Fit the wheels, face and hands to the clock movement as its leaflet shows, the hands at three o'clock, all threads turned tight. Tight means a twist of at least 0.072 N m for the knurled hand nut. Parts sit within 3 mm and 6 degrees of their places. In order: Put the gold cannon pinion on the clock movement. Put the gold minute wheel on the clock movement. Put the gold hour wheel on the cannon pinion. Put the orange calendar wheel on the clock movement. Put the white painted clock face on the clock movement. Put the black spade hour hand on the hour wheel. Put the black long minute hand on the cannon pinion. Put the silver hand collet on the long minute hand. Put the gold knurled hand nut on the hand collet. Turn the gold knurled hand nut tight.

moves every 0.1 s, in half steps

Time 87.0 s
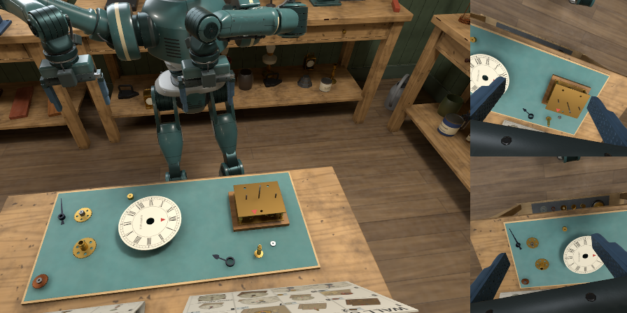C547 R403630413499600500597501526110e350577466 L486631414500600500596500527110e540592462

hold
hold
R503500501498502496500
R507500501499502492500
R513498501498504486500e493502509
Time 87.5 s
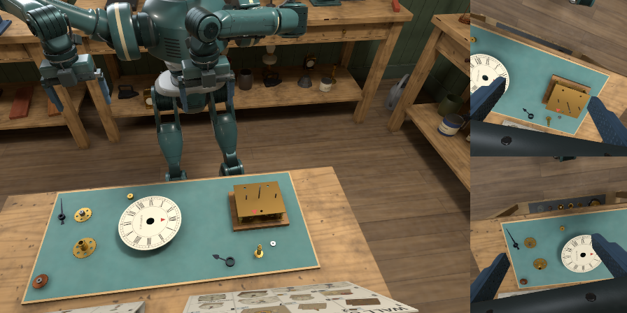C547 R404630413503600499597497525110e349578467 L486631414500600500596500527110e540592462

R519498499498508479500e491500515
R523496499496510476500e486504519
R528492499496512469500e481510521
R534486499494514461500e479512526
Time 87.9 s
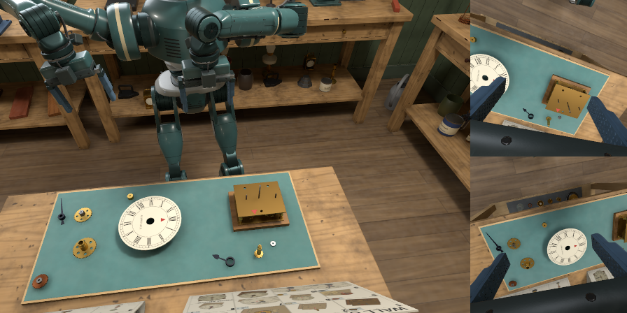C547 R409628413523597496596478518110e347579470 L486631414500600500596500527110e540592462

R538480497495516457500e475516528
R543472493494520450500e473520529
R545462489494522446500e471524530
R545452488495524441500e470530532
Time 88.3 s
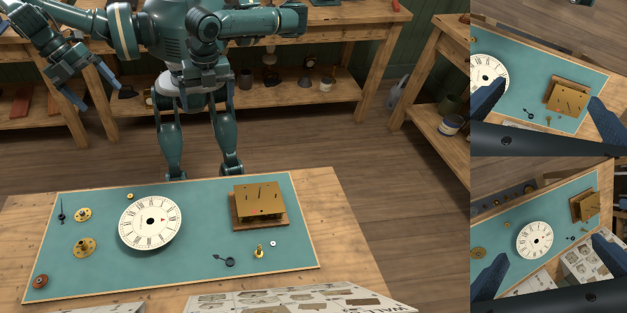C547 R419622411556582486583445506110e341583476 L486631414500600500596500527110e541592462

R542442482496528434500e471536530
R536430478499530431500e472538527
R530420472502532428500e473542524
R520414470505534424500e474546522
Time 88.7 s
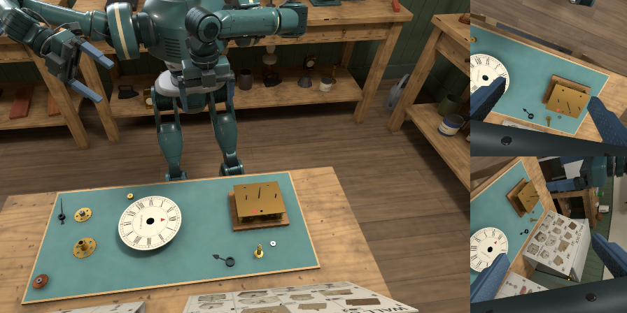C547 R426606406584545469544411491110e336590482 L486631414500600500596500527110e541592462

R505410465508536421500e477552516
R490410461512538421500e479556511
R478418457517538421500e482560503
R468432455523536421500e486558497
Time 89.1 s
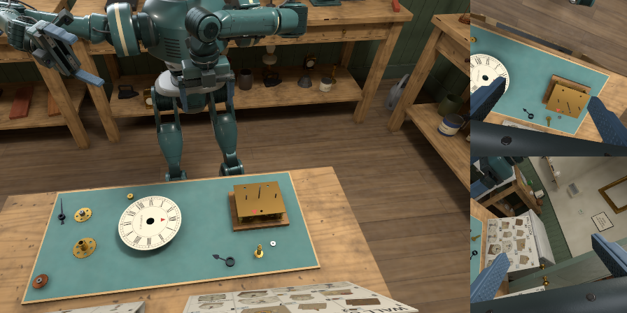C547 R423588398585499447484404477110e331602485 L485630414500600500596500527110e540592462

R460448452530536422500
R457470449536536426500
R462494451541532433500
R470518454546530439500e501544471
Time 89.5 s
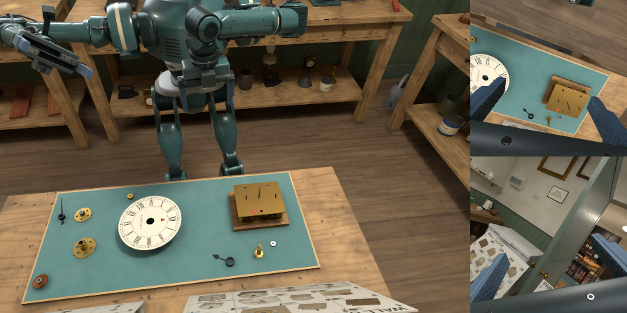C547 R415583388562477425432436464110e330612482 L486631414500600500596500527110e541592462

R480538458551528446500e507544465
R493558468554524453500e511538459
R507578480560522462500e514530457 Le498498501
R517594489564520471500e515522454
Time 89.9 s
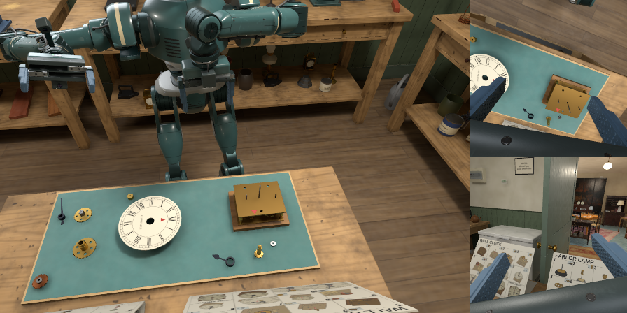C547 R414596382542494410411476460110e332620474 L486631414500600500596500527110e540592462

R524616496572520476500e522512449 Le500498500
R526640504581518481500e522506449
R516644513582518489500e523500456 Le498500501
R513644525583516495500e521494458 Le498498501
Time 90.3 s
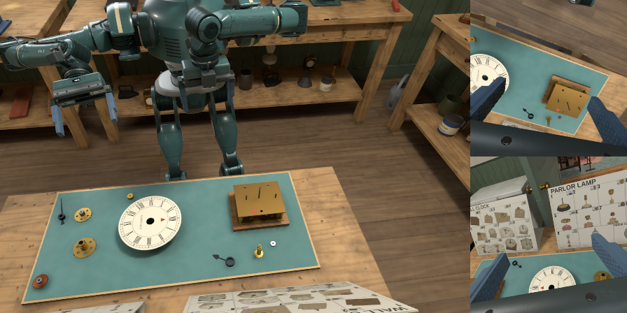C547 R418625383532542415405510469110e336622464 L486631414500600500596500527110e541592462

R509630537578514500500e521490463 Le497500499
R506616550573514504500e521488467 Le500500500
R499600559569512508500e520486470 Le500500500
R495580565564512512500e518482475
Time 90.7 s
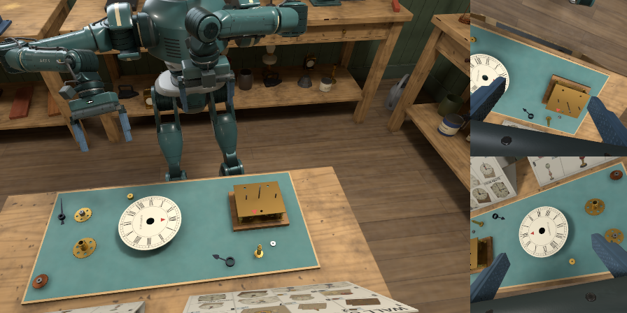C547 R419646392524577440403519485110e340620457 L486631414500600500596500527110e540592462

R492566569558510514500e521482474
R491550565552508515500e518484477
R487540562546506515500e516480482
R487528556539506516500e515482483
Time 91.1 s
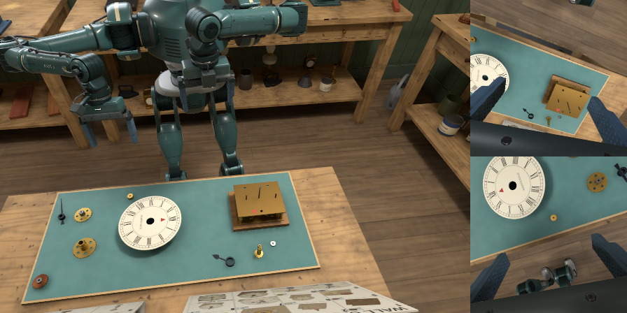C547 R417659407511597477401510498110e344616453 L486631414500600500596500527110e541591462

R486518549534506514500e512486486 Le499506498
R487512542529506512500e512488488
R489506535524504510500e509490492
R491502525517502508500e505488496
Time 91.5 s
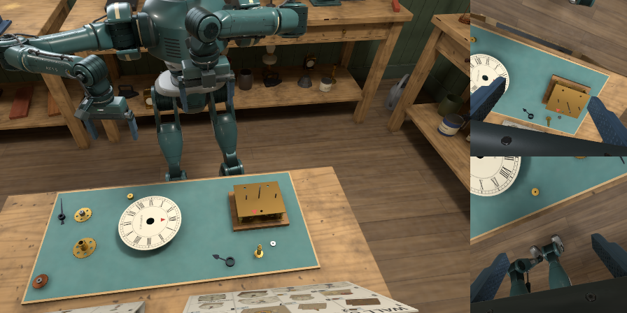C547 R414661416502600496400502503110e346613451 L486631414500600500596500527110e541592462

R493502518511502506500
hold
R499500503503500501500
hold
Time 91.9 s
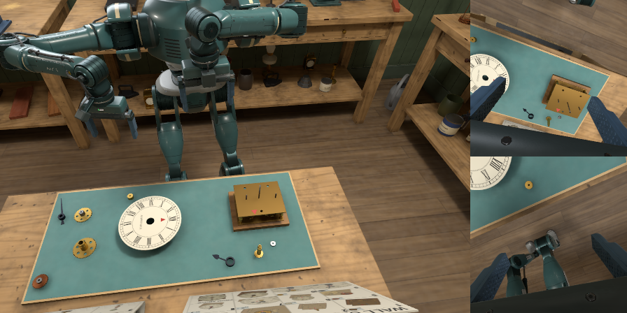C547 R414661418500600500400500504110e346612450 L485631414500600500596500527110e540592462

hold
B501500502
B507500512
B517500528
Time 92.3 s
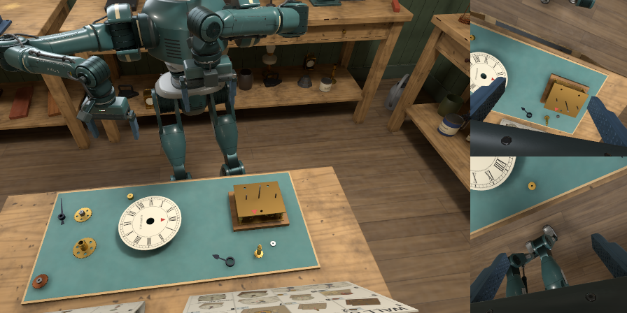C547 R416661415500600500400500501110e348612448 L488630414500600500596500529110e541592462

B528500544
B536501557
B541502565
B543502569
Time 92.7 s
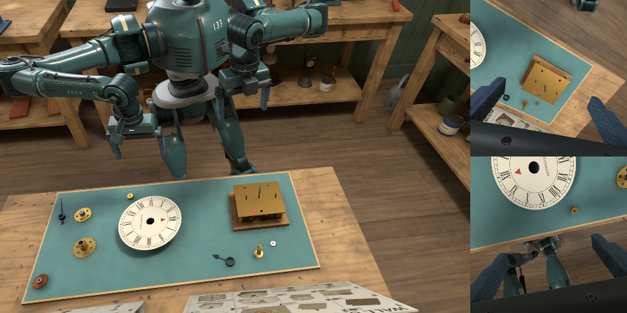C547 R441661395500600500401500484110e366612418 L512631406500600500589500545110e555592463

B541502567
B536501559
B529501547
B519501531
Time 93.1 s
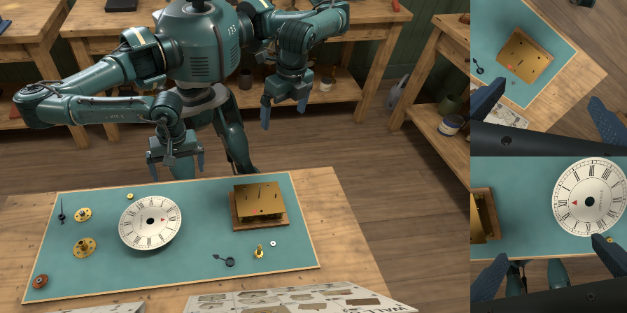C547 R468661380500600500405500468110e391612389 L536631402499600500581500559110e570592466

B508500515
hold
hold
hold
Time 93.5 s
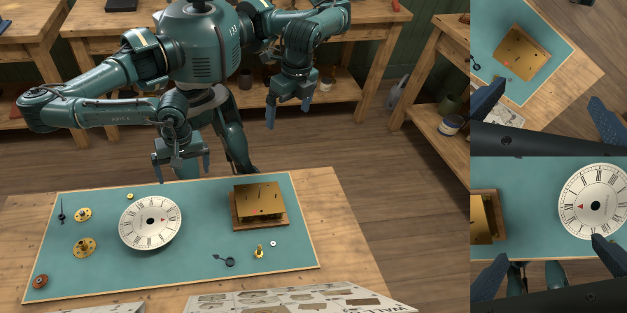C547 R469661380500600500406500467110e395612386 L537630403500600500580500560110e572592467

hold
hold
hold
R522510486 L515514515
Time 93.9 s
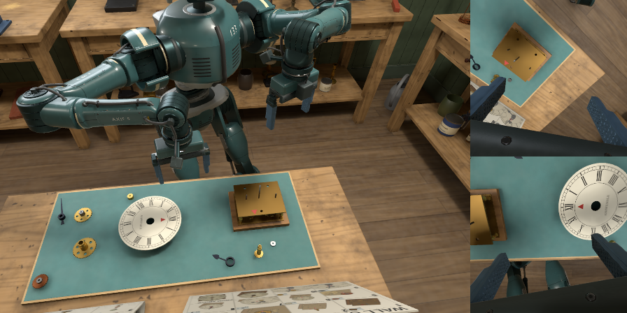C547 R470661380500600500406500467110e395612386 L538631403500600500580500560110e572592467

R548520471500502500460 L533530532
R570530460500502500460 L551546544
R578534454500504500460 L557552552
R583538450500504500460 L556554555
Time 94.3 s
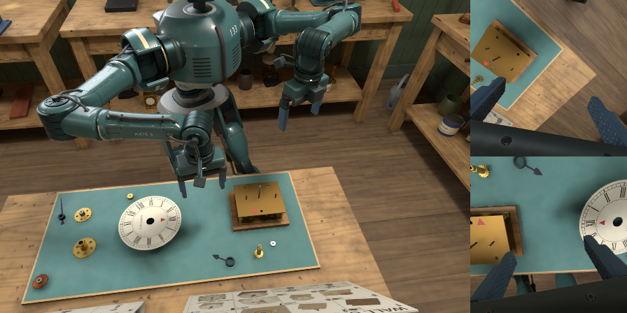C547 R485667371500600500405500469086e408613380 L548640413500600500580500560110e582597476

R585538449500504500460e591504479 L558554556
R584540447497502499460e587506485 L558554556
R582540448497502499460e591512490 L558554556
R583542450499504498467 L558554556
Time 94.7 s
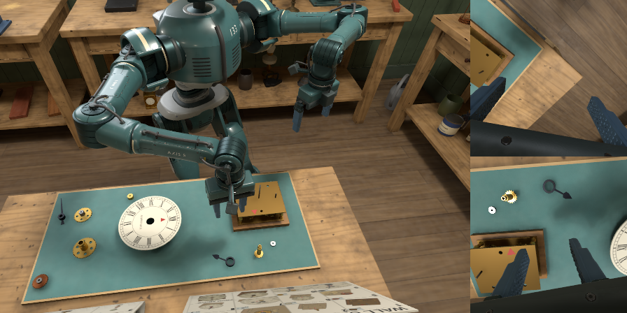C547 R502676359500600500404500471050e427615376 L561652425500600500580500560110e593604489

R583544450 L558554556
R579544451497502499500 L558552554
R575546455498502501500 L553550549
R557542465 L543540540
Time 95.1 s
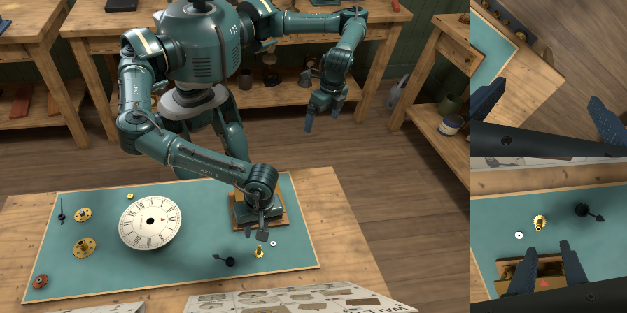C547 R518685350499600501404499473031e448621378 L573663435500600500580500560110e599611504

R538536477499502498500 L532530530
R519520488 L516516517e504498524
Le500496506
R499500498
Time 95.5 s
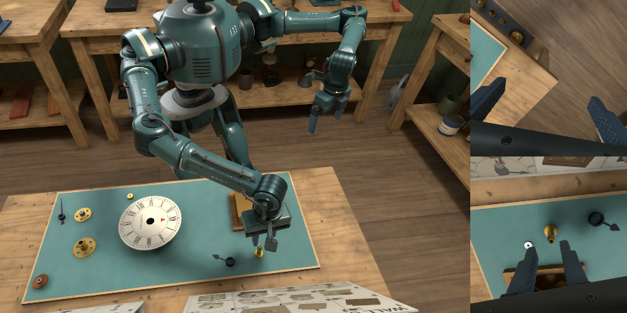C547 R522689348500600501403500474031e455624380 L576666439500600500580500560110e600612509

hold
hold
hold
R496520502
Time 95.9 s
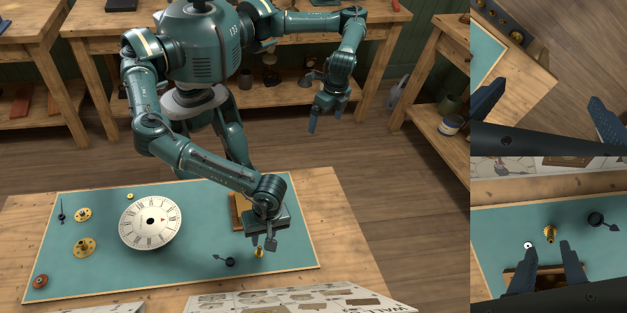C547 R522689347500600500403500474031e455624380 L576666439500600500580500560110e600612509

R494542500498502501491
R496556500e505520502
R500554500
R500542500
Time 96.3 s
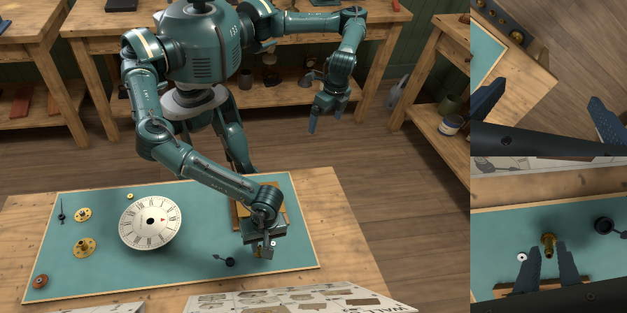C547 R521700348500600500403500475022e456628380 L576666439500600500580500560110e600613509

R500528500
R500514500
hold
R500500500
R500500500500500500478
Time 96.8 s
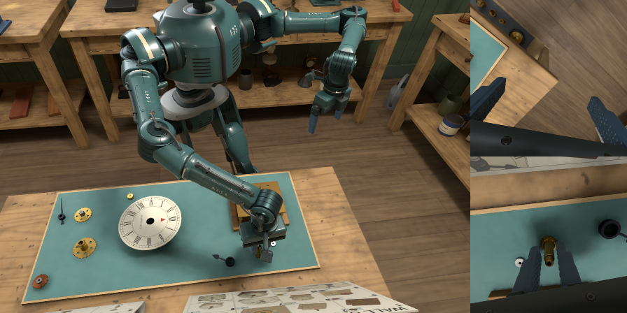C547 R521703348500600500403500475022e456630381 L576666438500600500580500560110e600613509

hold
hold
hold
hold
hold
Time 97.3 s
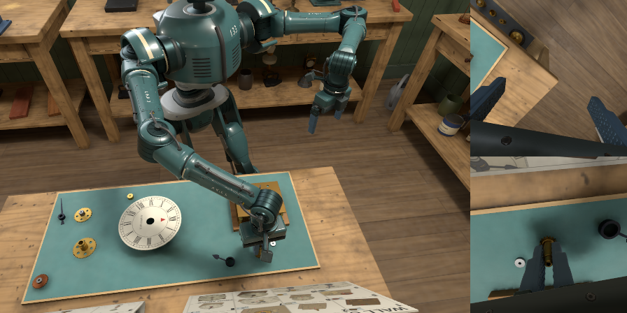C547 R521703348500600500403500475011e456630381 L576666438500600500580500560110e600613509

R500474504
R500444511
R500422526
R502416545e474450489
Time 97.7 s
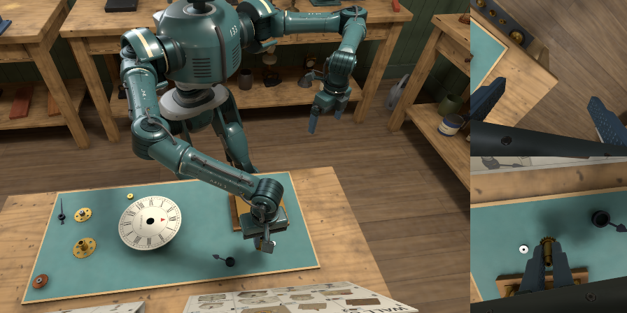C547 R521693350500600499403500475011e453625379 L576666438500600500580500560110e600613509

R502420560e477450492
R501424569503500501500
R501434575
R502440582
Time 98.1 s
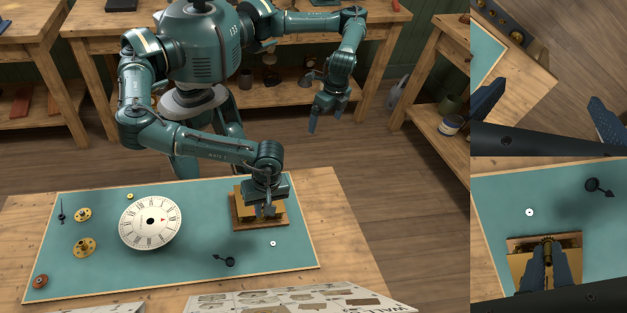C547 R522677364500600500403500475011e448616378 L576666438500600500580500560110e600612509

R502448586
R503456584
R502478566e503482503
R501496549e503486503
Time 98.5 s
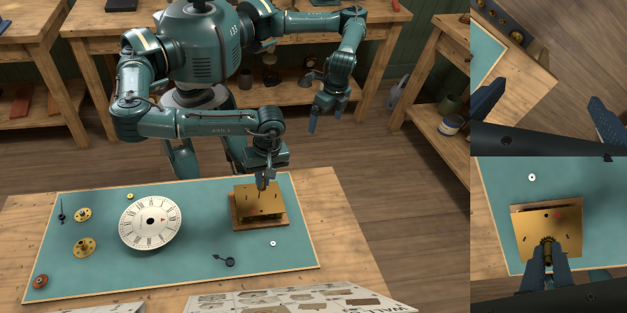C547 R522669381500600500403500474011e447611378 L576666439500600500580500560110e600613509

R500504526e503496501
R499502509
hold
hold
R499510503
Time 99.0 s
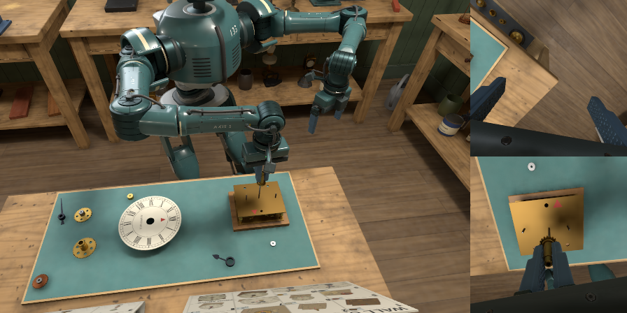C547 R522669384500600500403500475011e447611378 L576666438500600500580500560110e600612509

R497520503
R497524503
R498520501
R500512500
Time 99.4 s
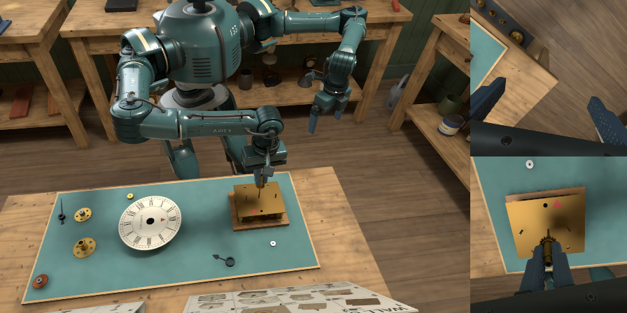C547 R521673385500600500403500474011e447613378 L576666438500600500580500560110e600612509

hold
hold
hold
R500526500
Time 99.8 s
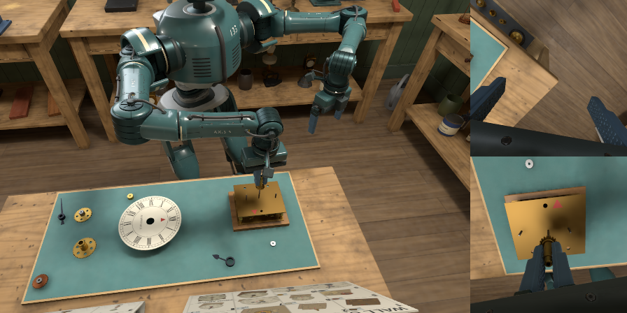C547 R522674385500600500403500475011e447613378 L576666438500600500580500560110e600612509

R500552500
R501566502
R501560502
R501540502
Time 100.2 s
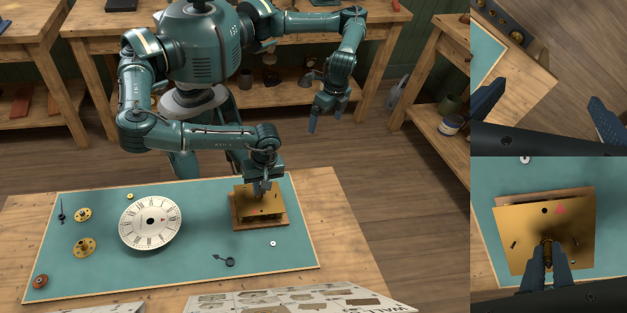C547 R521687385500600500403500475011e448619378 L576666438500600500580500560110e600612509

R501520502
R501506502500498500500
L500500500
hold
hold
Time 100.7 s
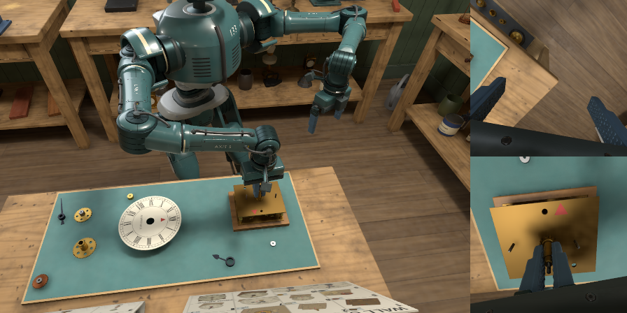C547 R521688385500600500403500474011e448620378 L575666439500600500580500560110e600612509

R501504502500500500510
hold
R500502500
hold
hold
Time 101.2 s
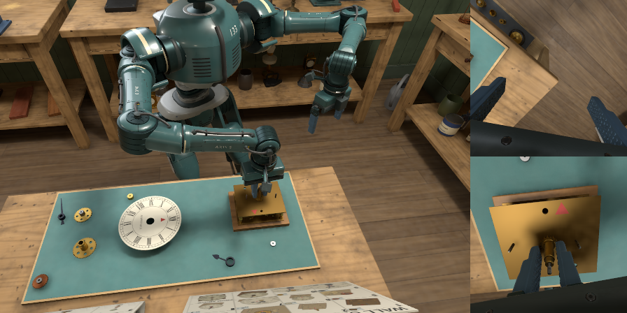C547 R522688385500600500403500474021e448621378 L576666439500600500580500560110e600612509

hold
R499470498e496478500
R499438498e494460500
R491416499500502500500
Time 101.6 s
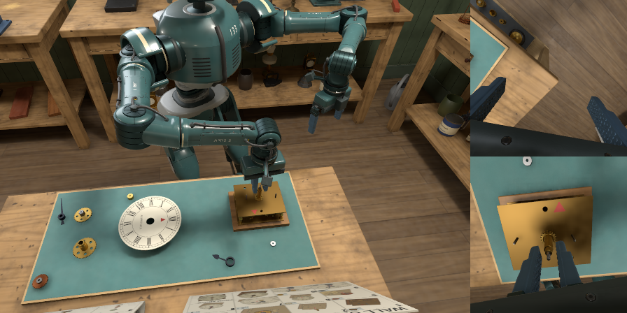C547 R521682385500600500403500474021e448616378 L576666438500600500580500560110e600612509

R476414499500506500500
R440442497500514500500
R406480494501522502509
R390502492503524501500
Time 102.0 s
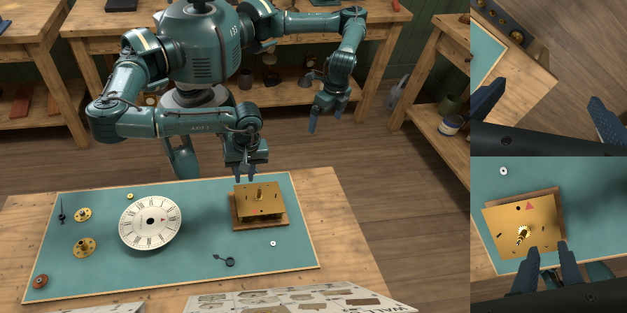C547 R507670384500600500401500486029e435611377 L576666438500600500580500560110e600613509

R390510492502524499500e389502504
R388514493500524500500
R388516493501524502500
R386518492501524502500
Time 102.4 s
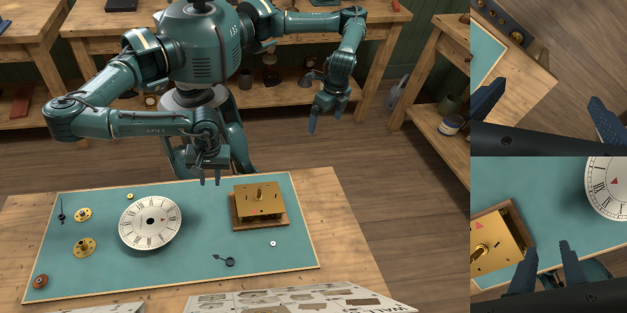C547 R486672383501600500400501501030e411613379 L576666439500600500580500560110e600613509

R388518493501524502500
R390518492501524502500
R391518494501524502500
R388520493501524502500
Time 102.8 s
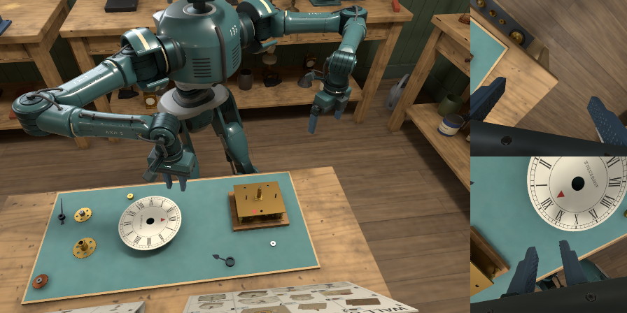C547 R460677381500600500402500521030e388618389 L576666438500600500580500560110e600613509

R391522494500524500500
R391522494500524500500
R391522494501524502500
R391522494501524502500
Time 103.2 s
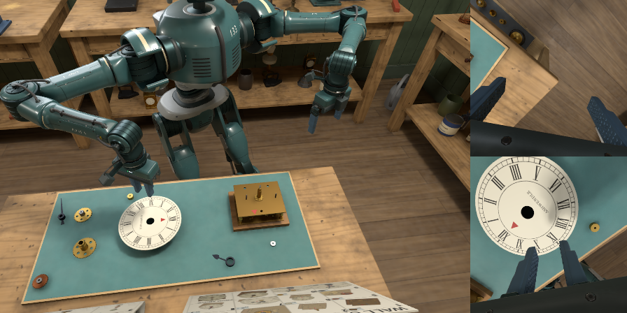C547 R437681380500600501407500538030e369622407 L575666439500600500580500560110e600613509

R390524492501524502500e445516591
R390524492499526503500e450520593
R393526493498524501500
R391528494500524500500
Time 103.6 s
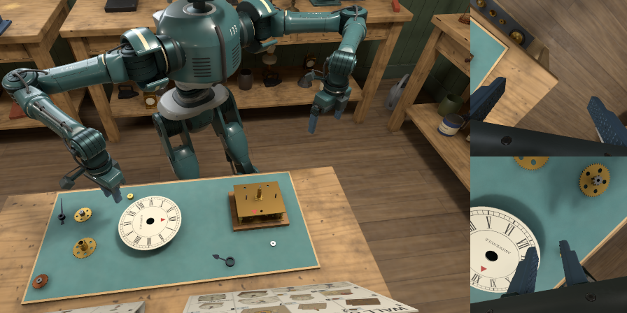C547 R413687379500600500416500554030e359626427 L576666438500600500580500560110e600612509

R393528493501524502500
R395528492501524502500e483508563
R402530494500522500500
R424528495498518501500
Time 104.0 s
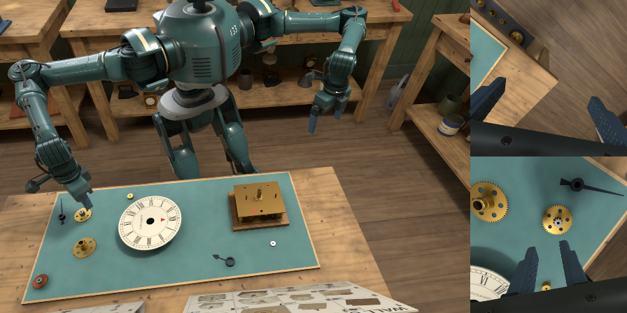C547 R392693377501600501426500568030e355627440 L575666439500600500580500560110e600612509

R446526497499514503500
R473516498
R491506499500502500500
hold
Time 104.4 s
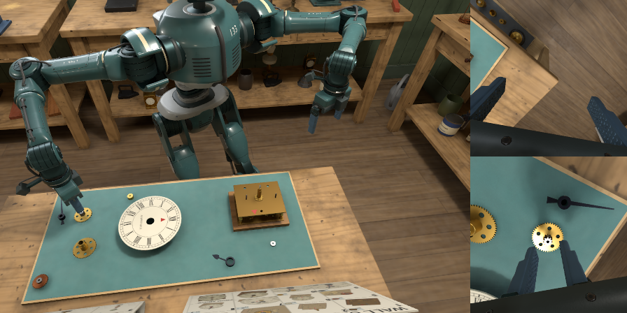C547 R387696377500600500429500571030e355627443 L576666439500600500580500560110e600612509

hold
R504514498
R506530498500500500493
R504540498e502508490
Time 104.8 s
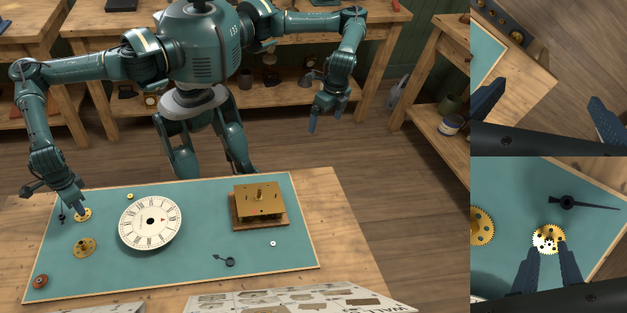C547 R388700377500600500429500571023e355626442 L576666438500600500580500560110e600612509

R501540502
R500530500498500501500
R500520500
hold
